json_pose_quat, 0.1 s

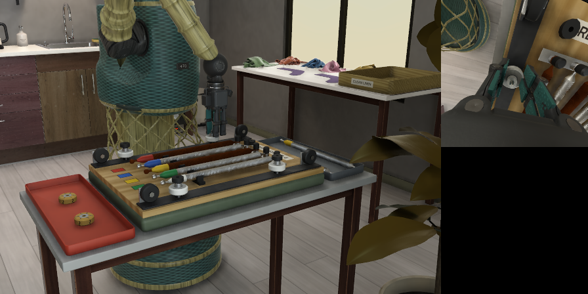R 564 -110 112, 1 0 -100, 99 -11 1, 33. Base. Camera 1875 -1136 556, -75 60 -29, 62 78 -1
{"arm": {"position": [0.564, -0.110, 0.112], "rotation": [0.004, 0.746, 0.666, 0.001], "gripper": 0.033}, "base": [0.000, 0.000, 0.000]}

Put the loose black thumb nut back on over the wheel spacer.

{"arm": {"position": [0.563, -0.110, 0.126], "rotation": [0.003, 0.745, 0.667, 0.001]}}
